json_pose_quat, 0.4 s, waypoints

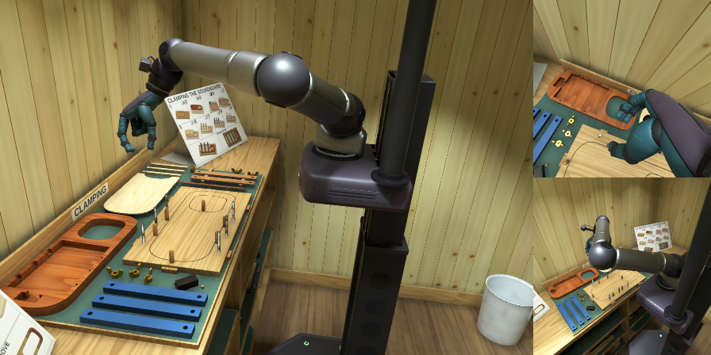R 549 166 296, -19 32 -93, 98 -5 -21, 39, tips 15 19 125, 24 74 126, 6 74 125, -10 40 66, -21 39 60. Base. Camera 125 1067 647, 11 -91 -41, -99 -14 5
{"arm": {"position": [0.549, 0.166, 0.296], "rotation": [0.186, -0.724, -0.663, -0.041], "gripper": 0.039, "thumb": [0.015, 0.019, 0.125], "index": [0.024, 0.074, 0.126], "middle": [0.006, 0.074, 0.125], "ring": [-0.010, 0.040, 0.066], "little": [-0.021, 0.039, 0.060]}, "base": [0.000, 0.000, 0.000]}

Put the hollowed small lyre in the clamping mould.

{"arm": {"position": [0.593, 0.188, 0.217], "rotation": [0.101, -0.512, -0.853, -0.026]}}
